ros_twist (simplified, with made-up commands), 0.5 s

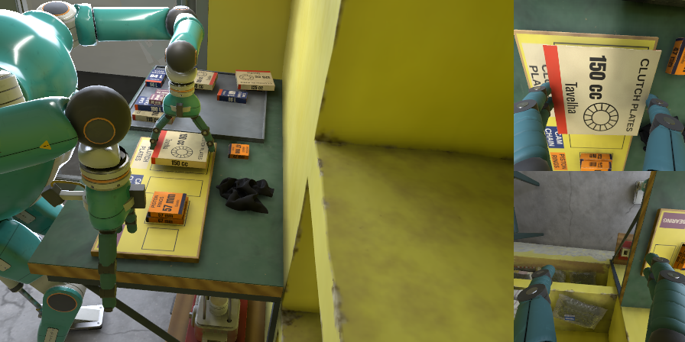R 340 -523 164, 0 -1 -100, 0 100 -1, 126, tips 0 -75 146, 12 74 147, -12 74 147. L 417 -21 52, 0 0 -100, 99 -12 0, 126, tips 0 75 145, 12 -72 146, -12 -72 146. Base. Camera 452 -988 654, 14 81 -57, 99 -11 9

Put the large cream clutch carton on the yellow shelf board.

right_twist: {linear: {x: 0.000, y: 0.000, z: 0.000}, angular: {x: 0.00, y: 0.00, z: 0.00}}
right_gripper: {position: 0.126}
right_thumb: {thumb_x: 0.000, thumb_y: 0.000, thumb_z: 0.000}
right_index: {index_x: 0.000, index_y: 0.000, index_z: 0.000}
right_middle: {middle_x: 0.000, middle_y: 0.000, middle_z: 0.000}
left_twist: {linear: {x: -0.002, y: 0.003, z: -0.027}, angular: {x: 0.00, y: 0.00, z: 0.00}}
left_gripper: {position: 0.116}
left_thumb: {thumb_x: 0.000, thumb_y: 0.000, thumb_z: 0.000}
left_index: {index_x: 0.000, index_y: 0.000, index_z: 0.000}
left_middle: {middle_x: 0.000, middle_y: 0.000, middle_z: 0.000}
cmd_vel: {linear: {x: 0.000, y: 0.000}, angular: {z: 0.000}}
